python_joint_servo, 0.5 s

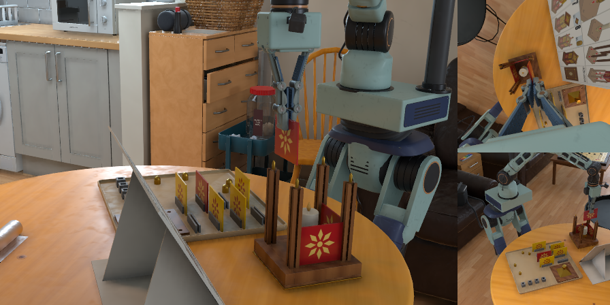R joints -24 38 -2 72 4 67 -47, 580 244 290, 2 6 -100, 93 -38 0, 2. Torso joints 382. Base. Camera 1332 952 535, -63 -72 -29, -76 65 2
arm.servo_j([-0.415, 0.665, -0.032, 1.259, 0.071, 1.176, -0.821])
arm.gripper.move(0.002)
torso.move(0.382)
base.move(0.000, 0.000, 0.000)

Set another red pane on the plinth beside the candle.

arm.servo_j([-0.413, 0.667, -0.030, 1.274, 0.072, 1.154, -0.823])
arm.gripper.move(0.000)
